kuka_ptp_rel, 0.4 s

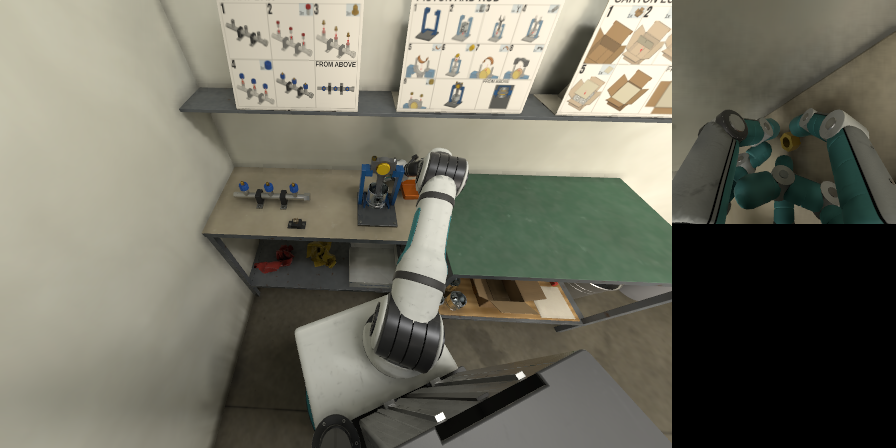R joints 40 65 64 72 42 107, 766 -378 27, 74 21 -63, -66 42 -63, 26, tips 0 -20 146, 21 -7 147, -13 -17 93, -13 18 147, -19 -6 147. Torso joints 613. Base. Camera 13 159 772, 57 -20 -80, -33 -94 0

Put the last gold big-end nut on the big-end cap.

PTP_REL {A1 -0.84, A2 1.21, A3 -1.00, A4 0.54, A5 -0.68, A6 -0.01}
GRIP(26.6)
